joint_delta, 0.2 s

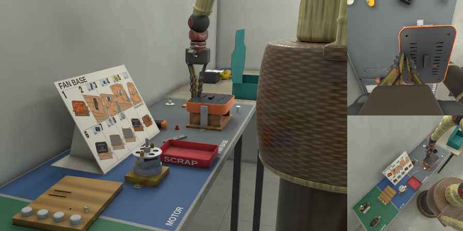R joints 28 34 39 80 1 25 51, 544 -267 118, 1 0 -100, -98 -18 -1, 7. Torso joints 413. Base. Camera -88 995 414, 49 -83 -27, -86 -51 0

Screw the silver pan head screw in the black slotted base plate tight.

R499500500502488500692493 B500500500
